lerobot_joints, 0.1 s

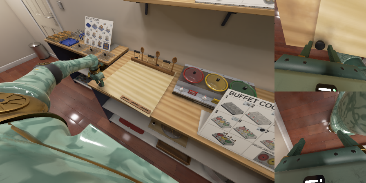R joints 29 29 -128 52 -117 20 -128, 84 -324 558, -26 0 -97, -1 100 0, 110. L joints 54 60 -68 50 107 -81 7, 442 585 887, -1 0 -100, -6 -100 0, 52. Torso joints 429. Base. Head 30 50. Camera 105 39 1461, 56 32 -77, 50 -87 0
{"right_j1.pos": 28.5, "right_j2.pos": 28.9, "right_j3.pos": -128.0, "right_j4.pos": 52.4, "right_j5.pos": -117.4, "right_j6.pos": 20.2, "right_j7.pos": -128.3, "right_grip.pos": 100, "left_j1.pos": 54.5, "left_j2.pos": 59.7, "left_j3.pos": -68.0, "left_j4.pos": 49.6, "left_j5.pos": 106.9, "left_j6.pos": -81.4, "left_j7.pos": 7.4, "left_grip.pos": 47, "t1.pos": 428.6, "forward.pos": 0.0, "left.pos": 0.0, "turn_left.pos": 0.0, "pan.pos": 30.1, "tilt.pos": 50.0}

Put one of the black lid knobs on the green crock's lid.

{"right_j1.pos": 28.5, "right_j2.pos": 28.9, "right_j3.pos": -128.0, "right_j4.pos": 52.4, "right_j5.pos": -117.4, "right_j6.pos": 20.2, "right_j7.pos": -128.3, "right_grip.pos": 100, "left_j1.pos": 53.7, "left_j2.pos": 58.4, "left_j3.pos": -67.7, "left_j4.pos": 47.3, "left_j5.pos": 106.4, "left_j6.pos": -80.0, "left_j7.pos": 5.7, "left_grip.pos": 47, "t1.pos": 428.6, "forward.pos": -0.2, "left.pos": 0.2, "turn_left.pos": 0.0, "pan.pos": 30.0, "tilt.pos": 50.0}
